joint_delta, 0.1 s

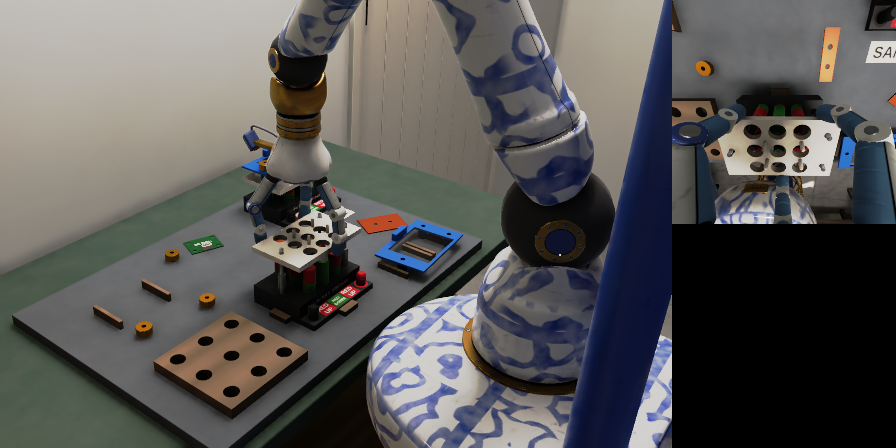R joints -26 22 -37 121 19 43 98, 435 -33 113, -1 1 -100, -51 -86 0, 102, tips 0 -57 148, 45 23 147, -61 33 147. Torso joints 516. Base. Camera -161 666 630, 53 -70 -48, -79 -61 2

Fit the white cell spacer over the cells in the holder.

R504505504504506492494486t500506500i483499498m522492501 B500500500
